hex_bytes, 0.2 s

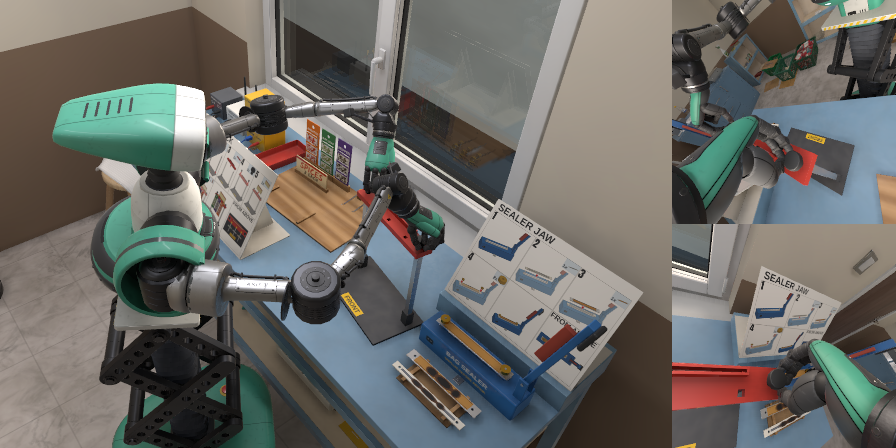R 259 1001 1058, -1 100 1, 100 1 0, 7, tips 9 36 122, 24 62 125, 6 55 122, -10 40 61, -21 40 55. L 140 994 1280, 1 100 -1, 19 1 98, 0, tips 4 -45 119, 23 -60 125, 6 -55 124, -10 -43 56, -22 -42 51. Base. Camera 1317, 3 66 75, 100 -4 0

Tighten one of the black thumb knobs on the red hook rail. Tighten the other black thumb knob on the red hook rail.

8007F68018007FBD23FFF7F98157FC8008008007FF7E07F48008007F17FE7FF7F0800800800800800800FFF7FE7F48067FF8128037FD80D7FD800800800800800800800800800
